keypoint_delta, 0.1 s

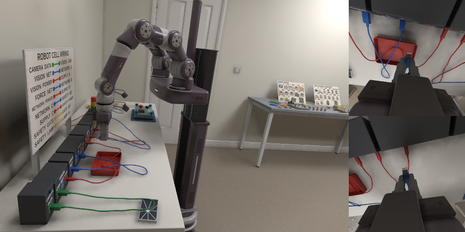R -320 399 1153, 0 100 1, -14 -1 99, 15. L -260 402 890, 1 100 1, -14 -1 99, 15. Base. Camera 1322, 3 29 96, 99 -12 0

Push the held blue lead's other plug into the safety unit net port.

R489537477495500512499501483 L471536505499501484496500513
